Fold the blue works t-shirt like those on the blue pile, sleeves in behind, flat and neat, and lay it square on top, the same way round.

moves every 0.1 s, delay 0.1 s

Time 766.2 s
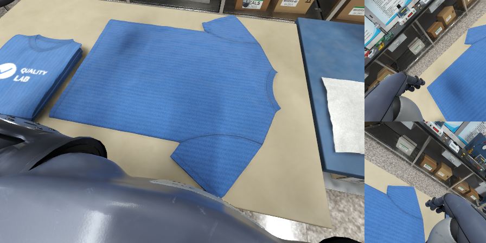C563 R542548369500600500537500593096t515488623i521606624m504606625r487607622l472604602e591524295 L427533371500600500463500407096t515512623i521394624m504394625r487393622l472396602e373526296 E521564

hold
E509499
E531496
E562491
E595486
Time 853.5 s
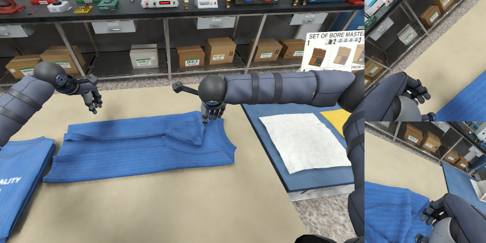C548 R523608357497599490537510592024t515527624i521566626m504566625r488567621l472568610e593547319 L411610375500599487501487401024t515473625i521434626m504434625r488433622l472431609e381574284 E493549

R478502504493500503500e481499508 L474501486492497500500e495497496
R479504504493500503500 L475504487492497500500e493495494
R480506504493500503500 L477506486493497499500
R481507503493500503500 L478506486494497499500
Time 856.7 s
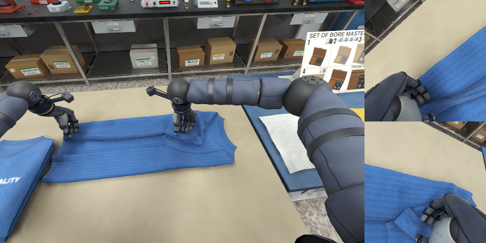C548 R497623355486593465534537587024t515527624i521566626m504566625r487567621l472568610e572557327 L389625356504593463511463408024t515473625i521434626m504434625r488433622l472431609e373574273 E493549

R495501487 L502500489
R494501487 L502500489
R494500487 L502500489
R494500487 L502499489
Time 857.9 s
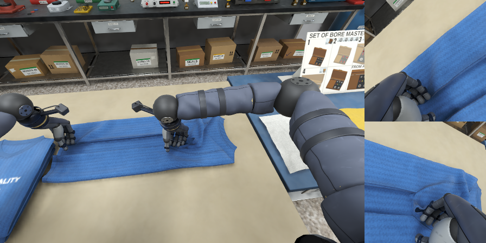C548 R488624338486593466534537587024t515527624i521566626m504566625r488567621l472568610e567558328 L392624342504593463511463408024t515473625i521434626m504434625r488433622l472431609e367571261 E493549

R497495493 L501492494
R498492494 L501491495
R498489494 L502490496
R498488495 L501490496
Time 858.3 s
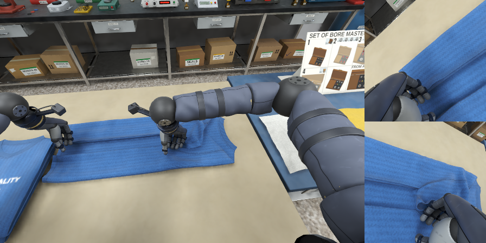C548 R487622334486593466534537587024t515527624i521566626m504566625r488567621l472568610e566557328 L392621339504593463511463408024t515473625i521434626m504434625r488433622l472431609e366570259 E493549

R498488496 L500490497
R499488497 L501490498
R499489498 L501491498
R500490499e500491501 L501493499
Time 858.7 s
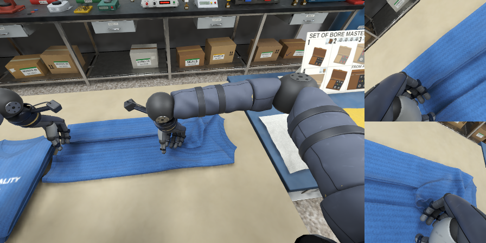C548 R486616332486593466534537587024t515527624i521566626m504566625r487567621l472568610e565555328 L393617338504593463511463408024t515473625i521434626m504434625r488433622l472431609e365568258 E493549

R500494499 L500496500e499495501
L500498500
hold
hold
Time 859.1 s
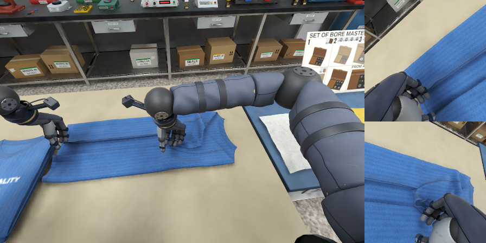C548 R486613332486593466534537587024t515527624i521566626m504566625r488567621l472568610e565552328 L393614337504593463511463408024t515473625i521434626m504434625r488433622l472431609e365566258 E493549

R504498504500499500500
R509495507500498500500
R513493510500497500500
R515492511500496500500
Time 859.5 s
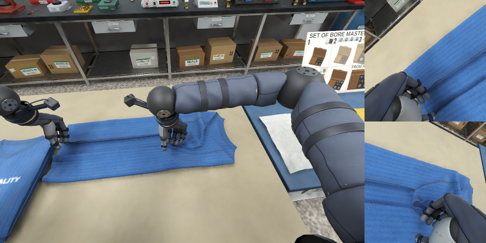C548 R488613333487593465532537587024t515527624i521566626m504566625r487567621l472568610e567552328 L393615337505593463511463408024t515473625i521434626m504434625r488433622l472431609e365567258 E493549

R517491513500496500500
R519492514500496500500
R521494514500495500500
R523495515500494500500
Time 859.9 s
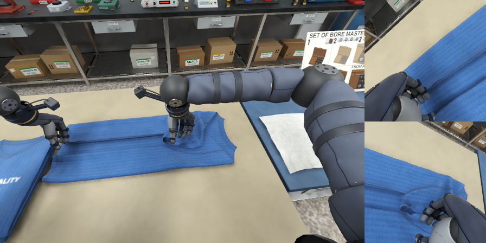C548 R495609339489593464527537589024t515527624i521566626m504566625r488567621l472568610e575550327 L393615337505593463511463408024t515473625i521434626m504434625r488433622l472431609e365567258 E493549

R524496516500494500500
R524498516500495500500
R525500516500496500500
R525501516500495500500
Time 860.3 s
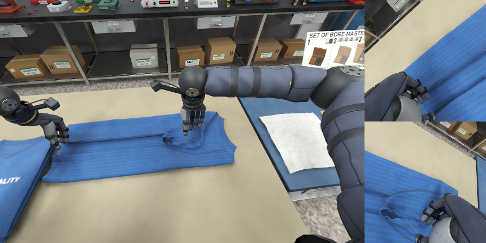C548 R506608346492593463519537591024t515527624i521566626m504566625r487567621l472568610e584549323 L393615337504593463511463408024t515473625i521434626m504434625r488433622l472431609e364567258 E493549

R525501516500495500500
R524500515500496500500
R524501514500496500500
R522502513500496500500e515497492
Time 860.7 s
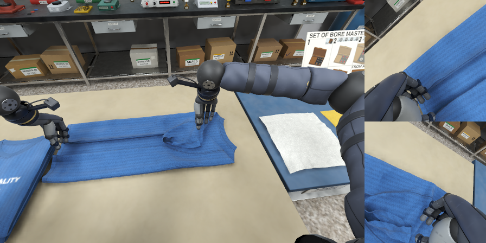C548 R517608352495593463513538592024t515527624i521566626m504566625r488567621l472568610e593549319 L393615337504593463511463408024t515473625i521434626m504434625r488433622l472431609e364567258 E493549

R520502511500496500500
R518501510500497500500
R516501509500497500500
R512501507
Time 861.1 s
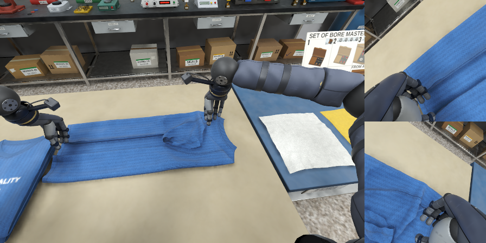C548 R526609357497593462507538592024t515527624i521566626m504566625r488567621l472568610e599549316 L393615337504593463511463408024t515473625i521434626m504434625r488433622l472431609e365567258 E493549

R507501504501499500500
R502500501
hold
hold
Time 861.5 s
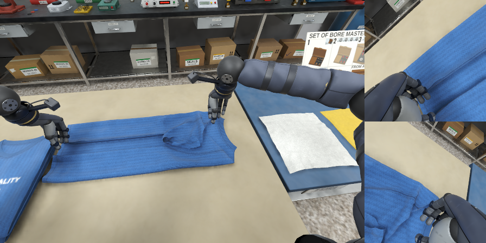C548 R530609359497593463505537593024t515527624i521566626m504566625r487567621l472568610e601549315 L393615337504593463511463408024t515473625i521434626m504434625r488433622l472431609e364567258 E493549

R495500499
R489501498499500500500
R485502498
R483503498499500500500
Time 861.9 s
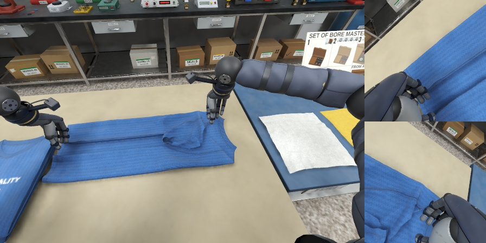C548 R527609359497593462505538592024t515527624i521566626m504566625r488567621l472568610e599550316 L393615337504593463511463408024t515473625i521434626m504434625r488433622l472431609e364567258 E493549

R483505498498500500500
R482507497
R482508497499500500500
R483509497499500500500
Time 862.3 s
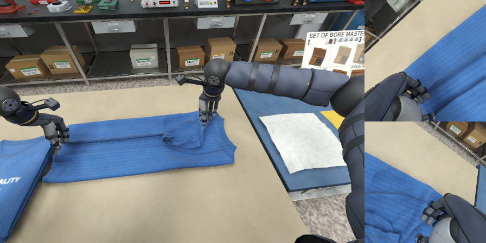C548 R520611358497592460505540592024t515527624i521566626m504566625r487567621l472568610e593551319 L393615337504593463511463408024t515473625i521434626m504434625r488433622l472431609e365567258 E493549

R485511497498500500500
R487512497e488504505
R489512497499500500500e490503504
R491512497e492504503
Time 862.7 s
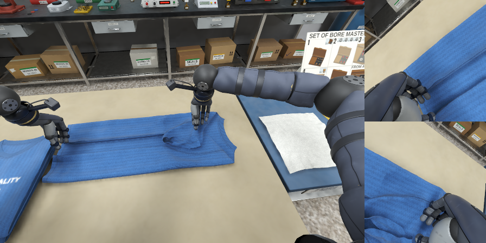C548 R513616357498591458505542591024t515527624i521566626m504566625r488567621l472568610e587553322 L393615337504593463511463408024t515473625i521434626m504434625r488433622l472431609e365567258 E493549

R493514496
R494514497
R496513497
R498510497
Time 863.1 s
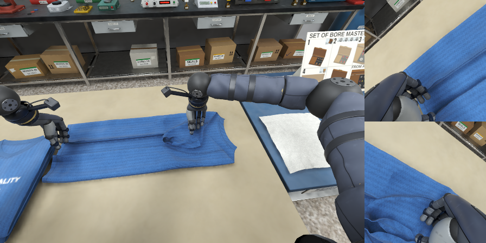C548 R510622356498591458505542590024t515527624i521566626m504566625r488567621l472568610e584556323 L393615337504593463511463408024t515473625i521434626m504434625r488433622l472431609e365567258 E493549

R499506495
R499502493
R500500492
R501500491
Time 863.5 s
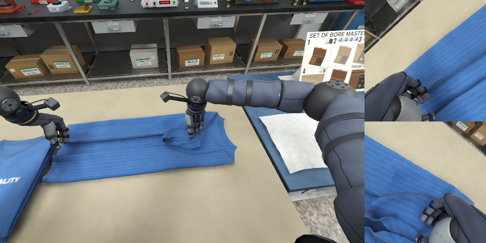C548 R509625353498591458505542591024t515527624i521566626m504566625r487567621l472568610e584557323 L393615337504593463511463408024t515473625i521434626m504434625r488433622l472431609e365567258 E493549

R501500490
R500500490
R500500490
R500500490
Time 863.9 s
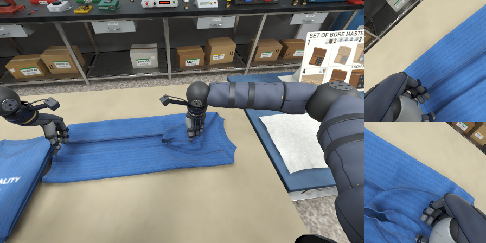C548 R509625349498591458505542591024t515527624i521566626m504566625r488567621l472568610e585558322 L393615337504593463511463408024t515473625i521434626m504434625r488433622l472431609e364567258 E493549

R500500489
R500500488
R500500488
R500500488
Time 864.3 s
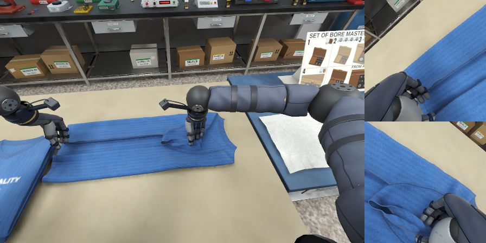C548 R509625345498591458505542591024t515527624i521566626m504566625r488567621l472568610e586558322 L393615337504593463511463408024t515473625i521434626m504434625r488433622l472431609e365567258 E493549

R499500487e501497500
R499500487
R499499487
R500500487
